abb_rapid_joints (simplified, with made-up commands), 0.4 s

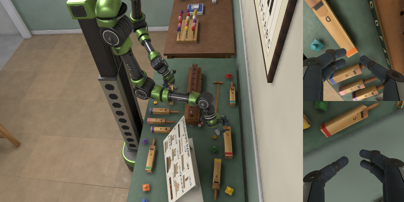R joints 14 5 91 -21 -73 -77, 593 -337 243, 52 22 -82, 15 93 34, 21, tips 0 -18 143, 12 20 145, -12 20 145. L joints -59 -29 104 -32 -41 -135, 246 39 131, 6 1 -100, 86 -51 5, 26, tips 0 21 143, 12 -22 145, -12 -22 145. Torso joints 838. Base. Camera 492 -1175 1481, -21 62 -76, 98 15 -14
T_ROB_R: MoveAbsJ [13.7,5.3,91.2,-21.3,-72.6,-77.4], v10, fine, tool0;
T_ROB_R: g_MoveTo 21.3;
T_ROB_R: Set_thumb [0.0,-18.5,142.9];
T_ROB_R: Set_index [11.5,20.0,145.1];
T_ROB_R: Set_middle [-11.5,20.0,145.1];
T_ROB_L: MoveAbsJ [-58.7,-29.1,104.3,-32.0,-40.9,-134.6], v10, fine, tool0;
T_ROB_L: g_MoveTo 26.1;
T_ROB_L: Set_thumb [0.0,20.9,143.4];
T_ROB_L: Set_index [11.5,-22.1,145.4];
T_ROB_L: Set_middle [-11.5,-22.5,145.4];
Set_torso [837.8];
Set_base [0.0,0.0,0.0];

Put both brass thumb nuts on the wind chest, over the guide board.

T_ROB_R: MoveAbsJ [9.3,5.7,82.7,-26.5,-60.7,-96.6], v150, fine, tool0;
T_ROB_R: g_MoveTo 34.1;
T_ROB_R: Set_thumb [0.0,-26.2,145.3];
T_ROB_R: Set_index [11.5,25.0,146.6];
T_ROB_R: Set_middle [-11.5,25.0,146.6];
T_ROB_L: MoveAbsJ [-71.1,-30.6,101.2,-33.2,-36.9,-131.4], v150, fine, tool0;
T_ROB_L: g_MoveTo 34.2;
T_ROB_L: Set_thumb [0.0,26.4,145.8];
T_ROB_L: Set_index [11.5,-25.0,146.8];
T_ROB_L: Set_middle [-11.5,-24.8,146.9];
